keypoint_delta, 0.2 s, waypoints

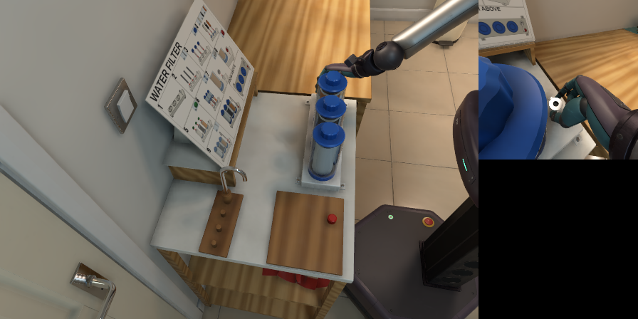R 200 801 800, -42 88 -22, -46 0 89, 15, tips 14 26 124, 16 69 126, 7 44 64, -9 42 57, -22 42 52. Base. Camera 868, -8 82 57, 100 9 0

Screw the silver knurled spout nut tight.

R500500499500499498497500507t500495500i500504500m500500500r500500500l500500500 B500500500
